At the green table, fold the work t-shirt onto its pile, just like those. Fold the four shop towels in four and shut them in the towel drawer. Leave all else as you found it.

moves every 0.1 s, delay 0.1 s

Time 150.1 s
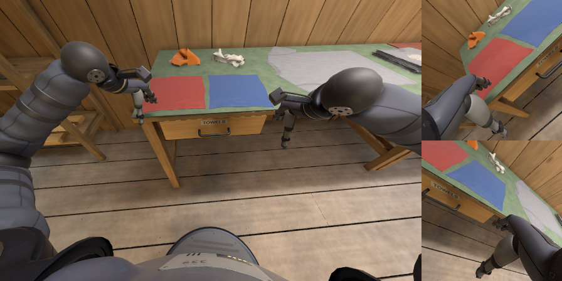C550 R554578331500600500510500600096t515488623i521606624m504606625r487607622l472604602e624554278 L443576352500600500490500400096t515512623i521394624m504394625r487393622l472396602e379566293 E506550

hold
E491496
E467487
E433474
E400461
E377451
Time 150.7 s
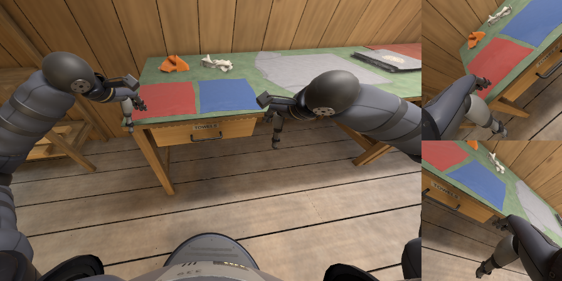C547 R543579335500600500499500600096t515488623i521606624m504606625r487607622l472604602e618555291 L430576345500600500501500400096t515512623i521394624m504394625r487393622l472396602e373567279 E499547

E367447
E374450
E396459
E431473
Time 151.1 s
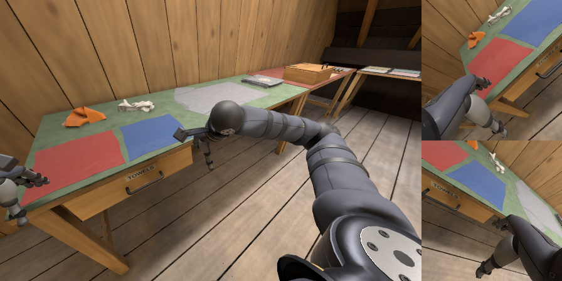C535 R484583341500600500448500586096t515488623i521606624m504606625r487607622l472604602e572559341 L383580292500600500552500414096t515512623i521394624m504394625r487393622l472396602e367571206 E469535

hold
hold
hold
hold
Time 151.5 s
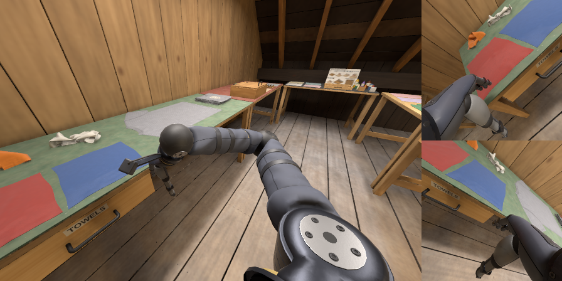C530 R459585334500600500430500571096t515488623i521606624m504606625r487607622l472604602e544561354 L371582263500600500570500429096t515512623i521394624m504394625r487393622l472396602e376573175 E455530

hold
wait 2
R500498500 L500498500
R500495500e500495500 L500495500e500495500
R500490500e500489500 L500490500e500489500
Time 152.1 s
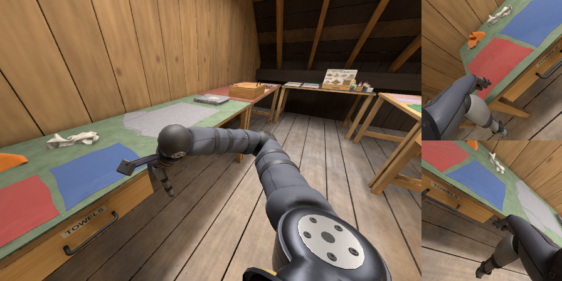C530 R458584334500600500429500571096t515488623i521606624m504606625r487607622l472604602e543561354 L371582262500600500571500429096t515512623i521394624m504394625r487393622l472396602e376573175 E455530

R500485500e500484500 L500485500e500484499
R501481500e500482500 L500481500e500482500
R500477500e499479500 L500477500e500479501
R500473499e499476500 L500473500e499477502
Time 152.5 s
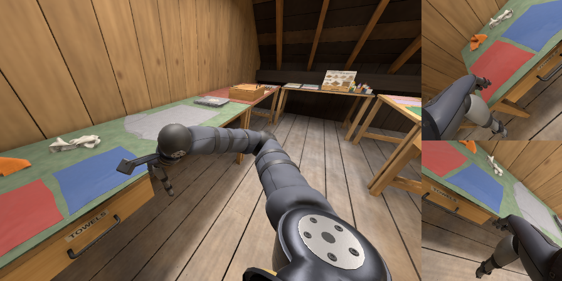C530 R458584334500600500429500571096t515488623i521606624m504606625r487607622l472604602e543562354 L371582262500600500571500429096t515512623i521394624m504394625r487393622l472396602e376574175 E455530

R500475499e499477500 L500475500e499477501
R500480500e500480500 L501480499e500481500
R500482501e500481500 L501482500e500482500
R500482500e500482500 L500481500e500482500
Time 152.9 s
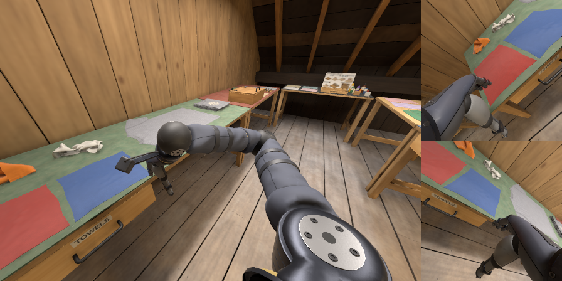C530 R458583333500600500429500571096t515488623i521606624m504606625r487607622l472604602e543561354 L371580262500600500571500429096t515512623i521394624m504394625r487393622l472396602e376573176 E455530

R501481500e500482500 L500481500e500481500
R500481500e500481500 L500482500e500481500
R500481500e500481500 L500482500e500482500
R500483500e500482500 L500483500e500482500
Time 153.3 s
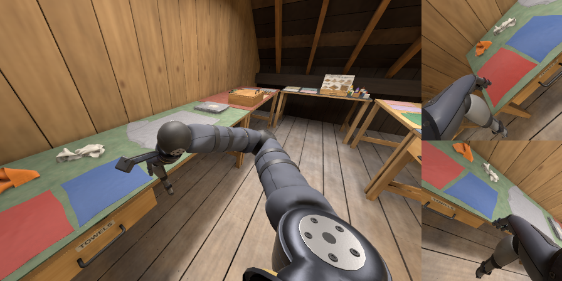C530 R458583334500600500429500571096t515488623i521606624m504606625r487607622l472604602e543560354 L371580262500600500571500429096t515512623i521394624m504394625r487393622l472396602e376572176 E455530

R500484500e500484500 L500484500e500483500
R500485500e500485500 L500484500e500484500
R500483500e500484500 L500482500e500484500
R500481500e500482500 L500481500e500482500
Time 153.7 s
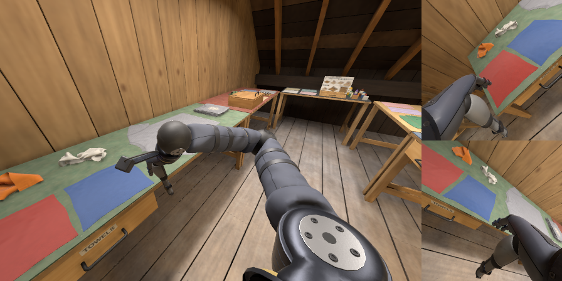C530 R458583334500600500429500571096t515488623i521606624m504606625r487607622l472604602e543560354 L371580262500600500571500429096t515512623i521394624m504394625r487393622l472396602e376572176 E455530

R500481500e500481500 L501481500e500481500
R500481500e500481500 L501481500e500481500
R501482500e501481500 L500482500e500482500
R501483500e501483500 L500484500e501483499
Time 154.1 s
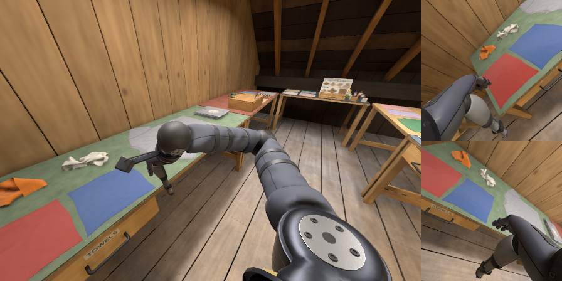C530 R458583334500600500429500571096t515488623i521606624m504606625r487607622l472604602e543561354 L371580262500600500571500429096t515512623i521394624m504394625r487393622l472396602e376573176 E455530

R500481500e500481500 L500481500e500481499
R500481499e499480500 L500480500e500480500
R500481499e500481500 L500481499e500481500
R500482500e500482500 L500482499e500482499
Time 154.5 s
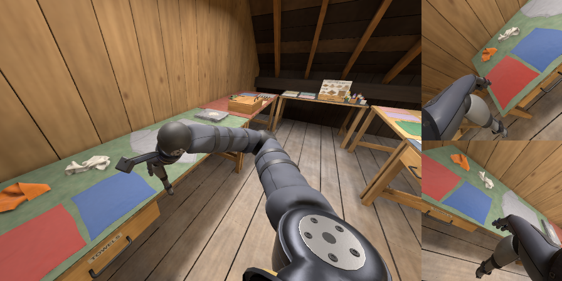C530 R458583333500600500429500571096t515488623i521606624m504606625r487607622l472604602e543560354 L371580262500600500571500429096t515512623i521394624m504394625r487393622l472396602e376572176 E455530

R500482500e500483500 L500483500e500483500
R500482500e500483500 L500483500e500483500
R500482500e500482500 L500482500e500482500
R500483500e500482500 L500482500e500482500
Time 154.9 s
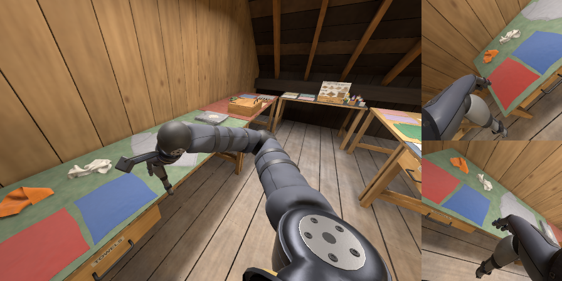C530 R458583333500600500429500571096t515488623i521606624m504606625r487607622l472604602e543561354 L371580262500600500571500429096t515512623i521394624m504394625r487393622l472396602e376573175 E455530

R500484500e501483500 L500484500e501483500
R500487500e502484500 L500487500e501483497
R500492500e502489500 L500492500e501488498
hold
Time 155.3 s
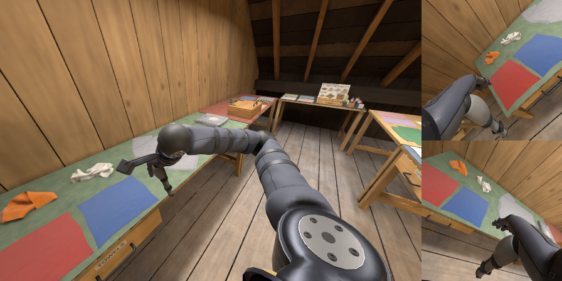C530 R458584334500600500429500571096t515488623i521606624m504606625r487607622l472604602e543561354 L371582262500600500571500429096t515512623i521394624m504394625r487393622l472396602e376573175 E455530

hold
hold
hold
hold
hold
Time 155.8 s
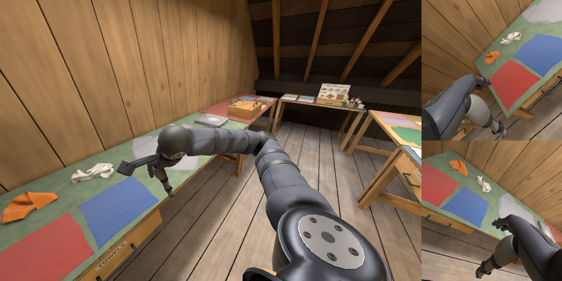C530 R458585334500600500429500571096t515488623i521606624m504606625r487607622l472604602e543561354 L371582262500600500571500429096t515512623i521394624m504394625r487393622l472396602e376573175 E455530

B500500496
B500500488
B500500479
R502500501 L501499501 B500500472
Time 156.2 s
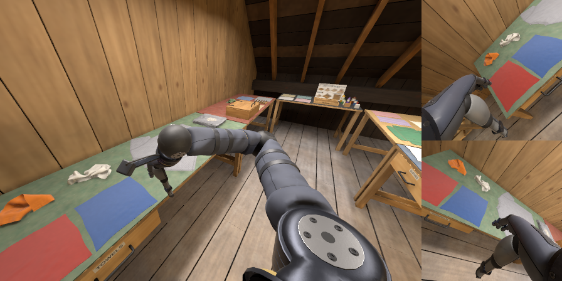C530 R458585334500600500429500571096t515488623i521606624m504606625r487607622l472604602e542561355 L371582262500600500571500429096t515512623i521394624m504394625r487393622l472396602e377573174 E455530

B500500465
L501499501 B500500457
L501500501 B500500451
B500500445
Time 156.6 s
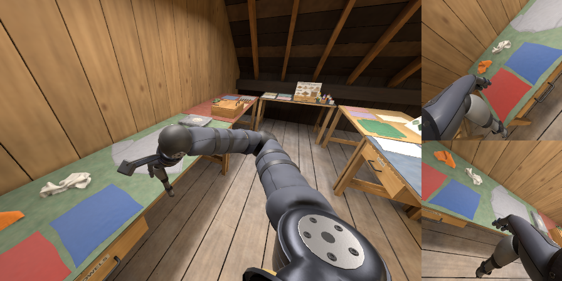C530 R458585334500600500429500571096t515488623i521606624m504606625r487607622l472604602e541561355 L371582262500600500571500429096t515512623i521394624m504394625r487393622l472396602e377573173 E455530

B500500439
R501499500 B500500433
B500500428
L501499501 B500500424
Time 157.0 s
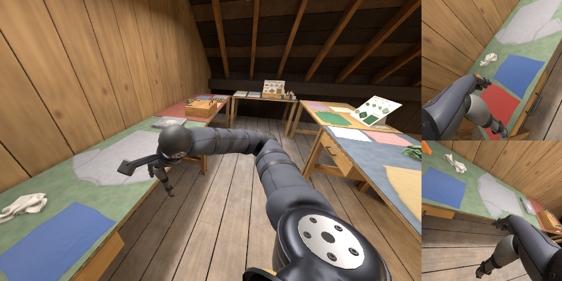C530 R459585334500600500429500571096t515488623i521606624m504606625r487607622l472604602e544561354 L371582262500600500571500429096t515512623i521394624m504394625r487393622l472396602e376573175 E455530

R501500500 B500500421
B500500419
R501500500 B500500416
B500500415
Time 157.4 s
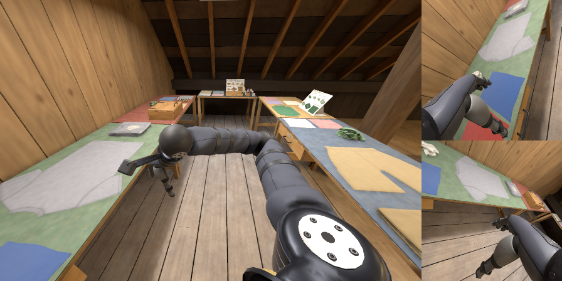C530 R459585334500600500429500571096t515488623i521606624m504606625r487607622l472604602e544561354 L372582263500600500571500429096t515512623i521394624m504394625r487393622l472396602e376573176 E455530

B500500414
B500500414
B500500415
B500500417
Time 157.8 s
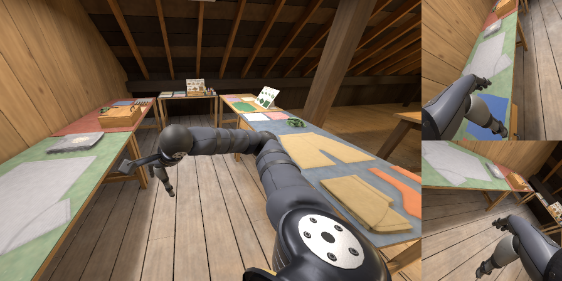C530 R459585334500600500429500571096t515488623i521606624m504606625r487607622l472604602e540561355 L372582263500600500571500429096t515512623i521394624m504394625r487393622l472396602e378573171 E455530

B500500419
B500500422
B500500426
B500500431
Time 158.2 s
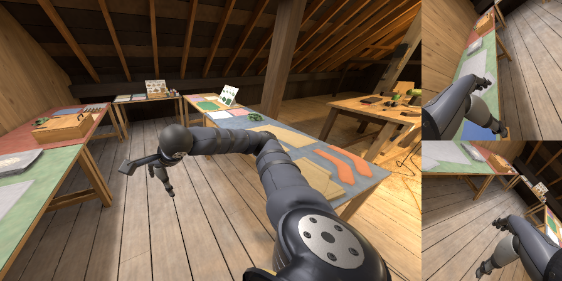C530 R459585334500600500429500571096t515488623i521606624m504606625r487607622l472604602e540561355 L372582263500600500571500429096t515512623i521394624m504394625r487393622l472396602e377573172 E455530

L500500499 B500500436
B500500441
B500500447
B500500454
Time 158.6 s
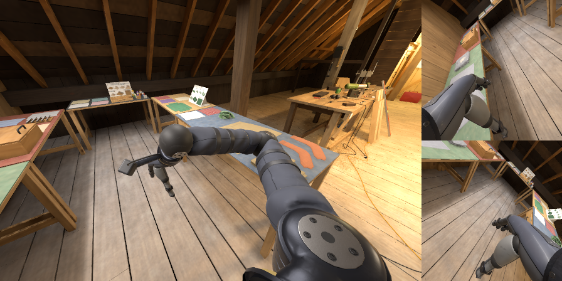C530 R459585334500600500429500571096t515488623i521606624m504606625r487607622l472604602e544561354 L371582262500600500571500429096t515512623i521394624m504394625r487393622l472396602e376573175 E455530

R499500499 L500500499 B500500462
B500500469
B500500476
R499499500 L499500499 B500500483
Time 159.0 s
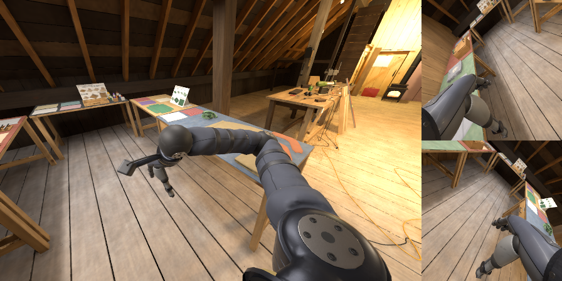C530 R459585333500600500429500571096t515488623i521606624m504606625r487607622l472604602e544561354 L372582262500600500571500429096t515512623i521394624m504394625r487393622l472396602e376573175 E455530

R499499500 L499500498 B500500492
B502500498
B507500501
B514500501
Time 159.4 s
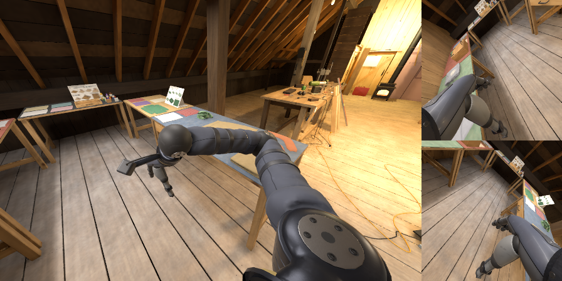C530 R458585334500600500429500571096t515488623i521606624m504606625r487607622l472604602e543561354 L371582262500600500571500429096t515512623i521394624m504394625r487393622l472396602e376573175 E455530

B521500501
B529500500
B535500500
B541500501
